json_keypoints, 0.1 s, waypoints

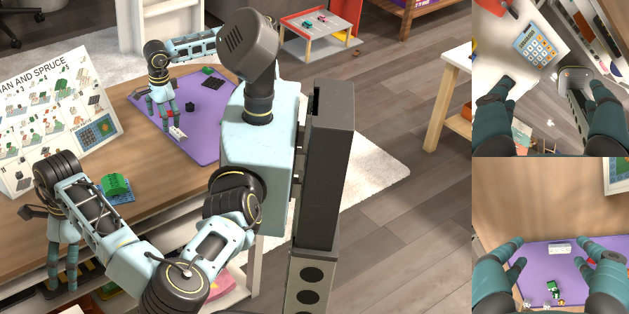R 364 -406 113, -4 -4 -100, 64 -76 0, 78, tips 18 -47 131, 19 47 131, -19 47 131, -19 -47 131. L 368 323 287, 0 0 -100, 0 -100 0, 112, tips 19 66 131, 19 -66 131, -19 -66 131, -19 66 131. Base. Camera -25 1112 1231, 8 -77 -63, -99 -13 3
{"right": {"points": [368.6, -401.9, 233.1, 332.0, -369.0, 113.2, 395.0, -443.6, 113.3], "thumb": [18.3, -47.2, 130.9], "index": [18.6, 46.6, 131.2], "middle": [-18.6, 46.7, 131.2], "ring": [-18.6, -46.6, 131.0]}, "left": {"points": [368.7, 323.5, 406.9, 368.4, 257.3, 287.0, 368.4, 389.0, 286.7], "thumb": [18.6, 66.1, 131.1], "index": [18.6, -66.1, 131.0], "middle": [-18.6, -66.1, 131.0], "ring": [-18.6, 66.1, 131.0]}, "base": [0.0, 0.0, 0.000]}

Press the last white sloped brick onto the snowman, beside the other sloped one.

{"right": {"points": [327.7, -468.5, 188.1, 290.6, -435.7, 68.2, 354.1, -510.4, 68.3], "thumb": [18.3, -47.4, 130.9], "index": [18.6, 47.0, 131.2], "middle": [-18.6, 47.1, 131.1], "ring": [-18.6, -47.0, 131.0]}, "left": {"points": [368.8, 323.5, 406.7, 368.7, 257.6, 286.8, 368.7, 389.3, 286.7]}, "base": [0.1, 0.1, 0.000]}
